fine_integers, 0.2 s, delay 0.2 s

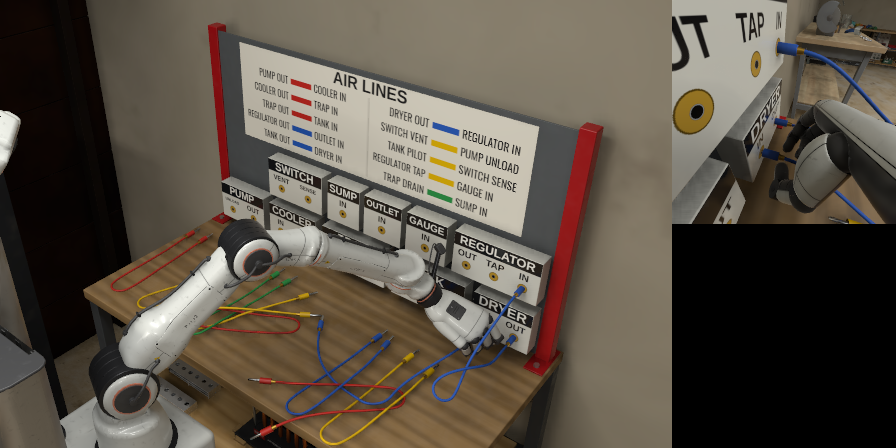R 797 -399 56, 49 -2 -87, -4 -100 0, 10, tips 24 44 155, 25 89 157, 9 62 105, -14 56 92, -31 56 82. Base. Camera -509 -989 1251, 66 53 -53, 62 -78 0
79672,-39902,5644,30303,-603,7942,955,2426,4445,15458,2479,8899,15659,916,6160,10464,-1397,5607,9177,-3089,5615,8155,0,0,0

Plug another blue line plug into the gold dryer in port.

79683,-39873,5635,30319,-613,7904,225,2428,4892,15455,2479,8399,15659,910,6184,10440,-1397,5707,9377,-2988,5562,8393,-2,0,0
